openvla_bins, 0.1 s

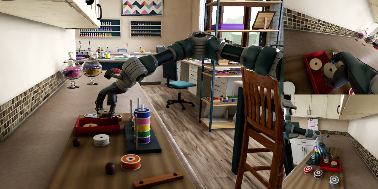R -145 74 968, -18 97 17, -72 -25 65, 39, tips 15 18 124, 24 74 125, 7 71 125, -10 42 57, -22 42 51. Base. Camera 366, 0 -98 -22

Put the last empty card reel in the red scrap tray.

128 136 129 129 122 125 65 128 128 128 128 128 128 128 128 128 128 128 128 128 128 128 128 128 128
